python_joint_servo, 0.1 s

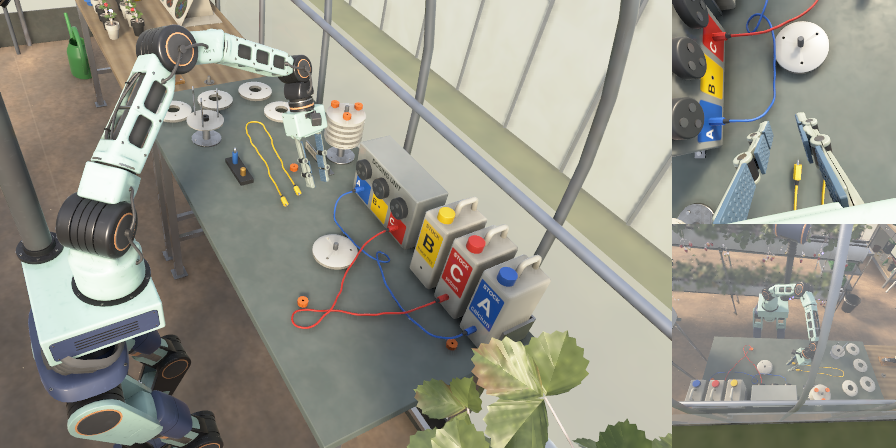R joints -47 50 -35 75 1 66 100, 585 153 112, 8 -43 -90, -98 -20 1, 36. Torso joints 365. Base. Camera -19 -807 1015, 43 59 -68, 86 -49 11
arm.servo_j([-0.829, 0.865, -0.607, 1.316, 0.010, 1.151, 1.749])
arm.gripper.move(0.036)
torso.move(0.365)
base.move(0.000, 0.000, 0.000)

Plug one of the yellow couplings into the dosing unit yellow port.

arm.servo_j([-0.848, 0.974, -0.605, 1.131, 0.074, 1.312, 1.930])
